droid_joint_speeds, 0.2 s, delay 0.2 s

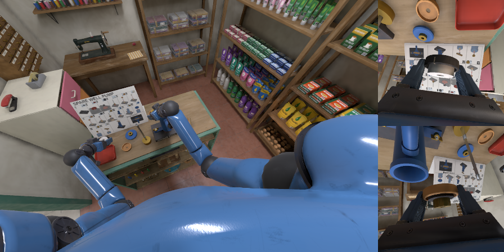R joints -26 18 105 8 -79 -10, 594 72 306, 56 43 -71, -61 79 0, 67. L joints 35 4 103 30 -74 -42, 547 408 197, 70 -10 -71, 13 99 0, 66. Torso joints 820. Base. Camera 98 -16 901, 51 -13 -85, -24 -97 0

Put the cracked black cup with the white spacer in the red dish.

[0.00, 0.00, 0.00, 0.00, 0.00, 0.00, 0.44, 0.23, 0.11, -0.68, 0.11, 0.54, -0.23, 0.44, 0.000, 0.000, 0.000, 0.00]
